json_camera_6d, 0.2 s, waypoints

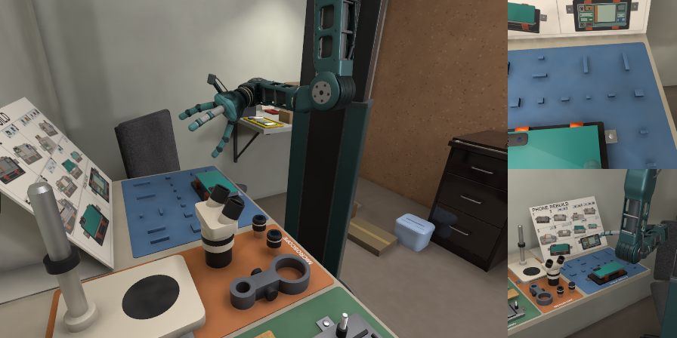R -158 -104 736, -76 64 -9, -9 3 100, 148, tips 0 -85 153, 72 42 153, -73 42 152. Base. Camera 1160, 2 -92 -38
{"arm": {"position": [-0.158, -0.104, 0.736], "rotation": [-0.643, -0.765, -0.037, -0.092, 0.030, 0.995], "gripper": 0.148, "thumb": [0.000, -0.085, 0.153], "index": [0.072, 0.042, 0.153], "middle": [-0.073, 0.042, 0.152]}, "base": [0.000, 0.000, 0.000]}

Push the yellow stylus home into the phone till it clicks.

{"done": true}
